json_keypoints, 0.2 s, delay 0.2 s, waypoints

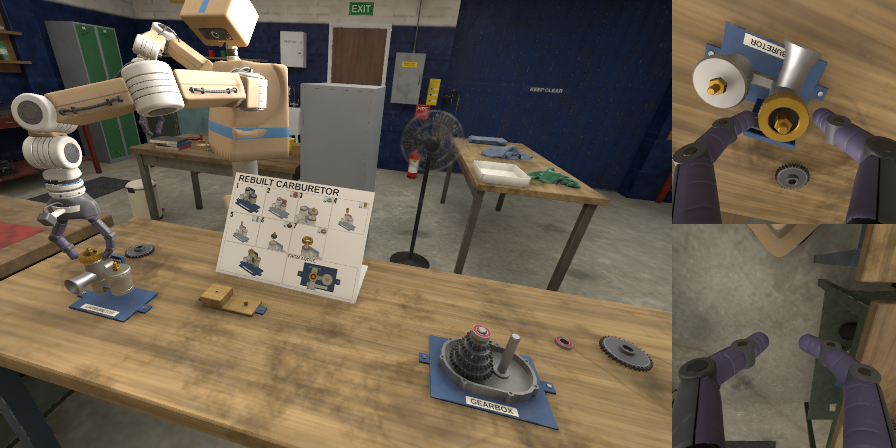R 311 -248 293, 0 0 -100, 67 74 0, 26, tips 0 -22 146, 0 21 147. L 454 444 139, 0 0 -100, 95 -31 0, 50, tips 0 34 146, 0 -33 147. Base. Camera 231 1235 544, -42 -79 -44, -89 45 5
{"right": {"points": [310.4, -247.9, 412.9, 295.2, -265.1, 292.9, 326.0, -231.0, 292.9], "thumb": [0.0, -21.7, 145.7], "index": [0.0, 20.9, 146.6]}, "left": {"points": [454.1, 444.2, 259.5, 487.4, 432.7, 139.5, 420.5, 454.5, 139.5], "thumb": [0.0, 33.8, 145.8], "index": [0.0, -33.1, 146.7]}, "base": [0.0, 0.0, 0.000]}

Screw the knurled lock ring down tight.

{"right": {"points": [310.4, -247.9, 412.9, 294.4, -265.2, 293.1, 325.5, -231.4, 292.8], "thumb": [0.0, -21.0, 145.8], "index": [0.0, 21.3, 146.6]}, "left": {"points": [453.8, 444.2, 259.0, 483.6, 463.2, 139.0, 424.4, 424.0, 139.1], "thumb": [0.0, 34.6, 145.8], "index": [0.0, -33.2, 146.7]}, "base": [0.1, -0.5, -0.001]}
